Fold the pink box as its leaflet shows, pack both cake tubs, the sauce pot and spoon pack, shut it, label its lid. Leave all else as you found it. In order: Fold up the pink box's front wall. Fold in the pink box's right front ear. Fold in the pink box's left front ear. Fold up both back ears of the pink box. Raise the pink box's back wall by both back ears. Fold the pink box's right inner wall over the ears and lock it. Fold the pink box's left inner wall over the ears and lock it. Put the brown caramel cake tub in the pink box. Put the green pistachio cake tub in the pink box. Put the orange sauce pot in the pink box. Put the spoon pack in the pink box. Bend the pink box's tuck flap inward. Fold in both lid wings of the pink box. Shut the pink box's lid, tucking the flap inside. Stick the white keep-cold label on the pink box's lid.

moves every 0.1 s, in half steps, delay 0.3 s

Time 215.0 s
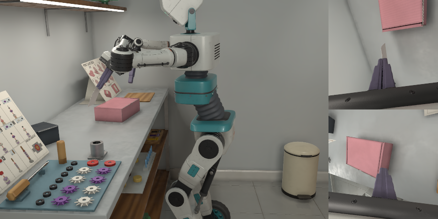C515 R446591753484583446524556579000e528544808 L418580661443581516577559477000e457537575

L531514607505500515500
L533516603507502520500
L532518600507502520500
L530516593506502517500
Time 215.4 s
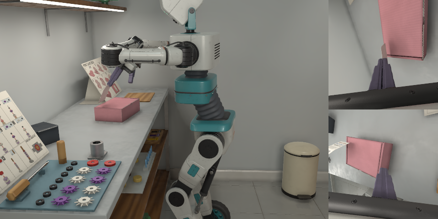C515 R446591753484583446524556579000e528544808 L426582687441579517576562478000e445535604

L519510557505502510500
L506502517
L500500500
L500500500500500500500
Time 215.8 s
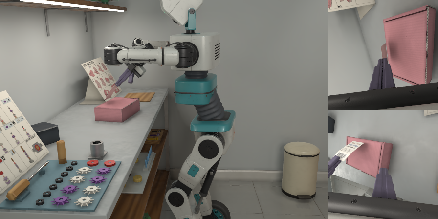C515 R446591753484583446524556579000e528544808 L433586709430569520566573480000e443538630

hold
hold
hold
hold
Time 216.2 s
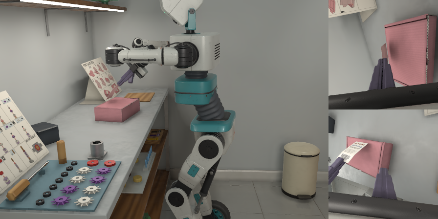C515 R446591752484583446524556579000e528544808 L434586712429567521564574481000e444539633

L498500499
L499500497
hold
hold
hold
